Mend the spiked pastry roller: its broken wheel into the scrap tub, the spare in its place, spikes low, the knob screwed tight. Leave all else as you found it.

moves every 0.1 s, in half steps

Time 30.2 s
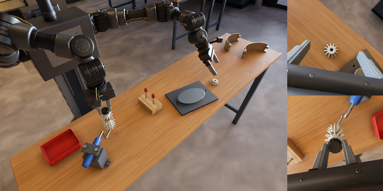C546 R451650368500600500415500447031e389561376 L595662452558579479466500406110e523606519

R502496496500380500500e502500503
R503496498500378500500e502498503
R503496498499378498500e502498503 L500504500500500500460
R503496498499378498500e499496503 L502522499500500500460
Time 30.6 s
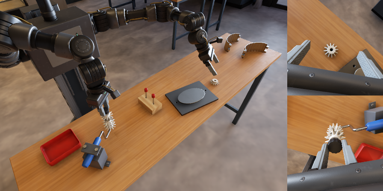C546 R451650368500600501482501402031e389561376 L595663451558579479466500406109e523606519

R503496498499380498500e499498503 L504544500499500498460
R504496500499380498500e500498500 L507570500499500498460
R504496500499378498500e498498501 L508582502500500500469
R504496500499378498500e498496501 L506574501
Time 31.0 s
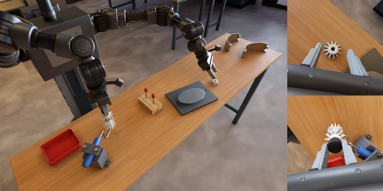C546 R451650367499600500560501420031e389561376 L596676451558578479466500406056e524612519

R503496501499378498500e498498501 L504554500
R503496501501376497500e497498499 L502528499
R503496501501378497500e498494504 L500510500
R503496501501378497500
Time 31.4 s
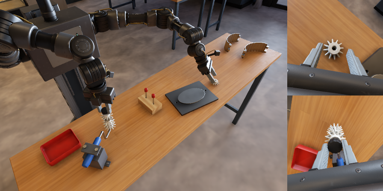C546 R451650367499600500600501490031e389561377 L596682451558578479466500406056e524615518

R501494502499386498500
R501494502499424498500
hold
hold
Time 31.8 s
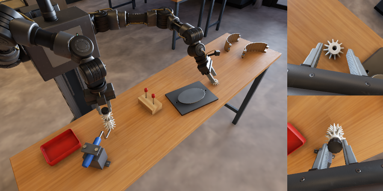C546 R452650367500600500594500534031e389558380 L597682451558578479466500406056e524615518

hold
hold
hold
L499498503
hold
hold
hold
R498498501500500500500
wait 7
R501498502502546499510 L509508496500500500491
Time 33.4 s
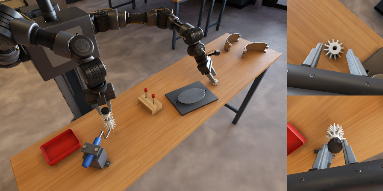C546 R452650367500600500594501533031e389558380 L597682452558578479466500406056e524615518

R501496502502592499500 L519518493
R501496502500618500500 L516520495
R500498500500620500500 L508514497499500498474
R499500503500622500500
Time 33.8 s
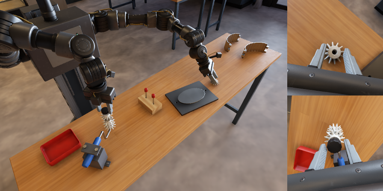C546 R452649368500600500594500465041e389562376 L599685451558578479466500406033e524617515

R498500501499622498500
R499500498500622500500
R499500498500620500500
R500500500500622500500
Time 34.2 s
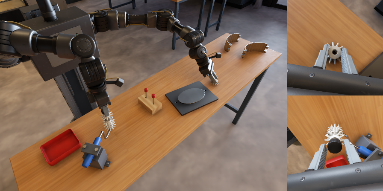C546 R452649368500600500537500407041e389567372 L599685451559578478466500406029e524617515

R500500500500620500500e503512493 L498500501500500500490
R500500500500622500500e501500502
R500500500500622500500e502498503
R499500503500622500500e500500500
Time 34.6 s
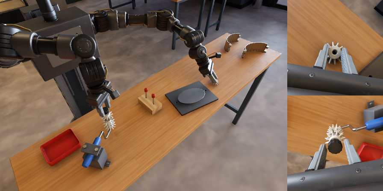C546 R452649368500600500458500409041e390568371 L599685451559578478466500406028e524617515

R500500500500622500500e501498502 L500498500
R499502498500622500500e500500500 L500484500
R500500500500622500500e502502499 L500466500
R498500501500622500500e500500500 L496432498500504500500
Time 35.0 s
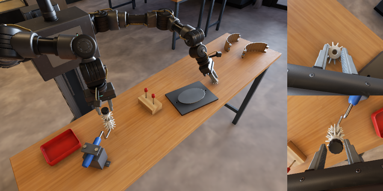C546 R452650368500600500404500470041e390568371 L599682451559578478466500406028e524616516

R498498501500622500500e500500500 L488406493500510500500
R497500499500622500500e500500500 L475388487500514500500
R498500501500622500500e498498501 L461388484501516502500
R499500498500622500500e499496503 L442396476501516502500
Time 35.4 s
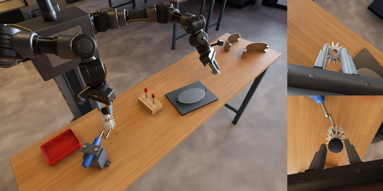C546 R452650368500600500414500550041e390568371 L595663449557578473458500409028e524607519

R500500500500622500500e500502500 L425412468501516502500
R500500500500622500500e499502498 L410430460500516500500
R500500500500622500500e500500500 L400444455500516500500
R499500498500622500500e499500498 L393462455500514500500e495470496
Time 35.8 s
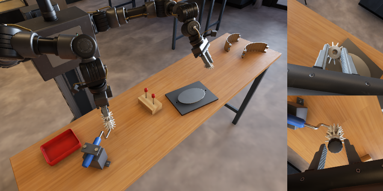C546 R452650368500600500478500598041e390568371 L579648442554578468448500414028e523600521

R500500500500622500500e499500498 L388472451500514500500e490456488
R498500501500622500500 L385480450501514502500e489444483
R498500501500606500479e500508496 L385482450501514502500e485434474
R499500498500532500500 L383484451501514502500e481430467
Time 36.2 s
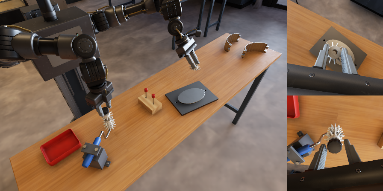C546 R452650368500600500555500584041e390570370 L557643432551578463441500419028e521590518

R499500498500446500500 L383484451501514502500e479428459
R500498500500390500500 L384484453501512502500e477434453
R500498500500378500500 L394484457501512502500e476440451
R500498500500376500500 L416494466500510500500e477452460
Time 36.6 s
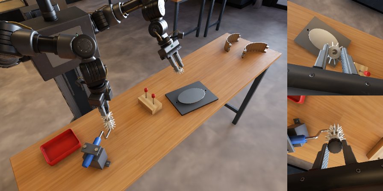C546 R452650368500600500505500600031e390566373 L535640423547578459434500425028e516577509

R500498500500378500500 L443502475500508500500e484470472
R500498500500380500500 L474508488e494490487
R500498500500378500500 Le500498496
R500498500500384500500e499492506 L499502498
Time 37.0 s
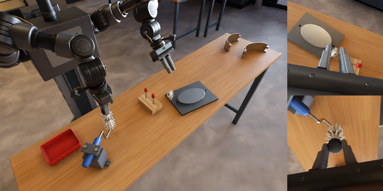C546 R452650368500600500430500571030e389561377 L527640420546578458432500427019e514573505

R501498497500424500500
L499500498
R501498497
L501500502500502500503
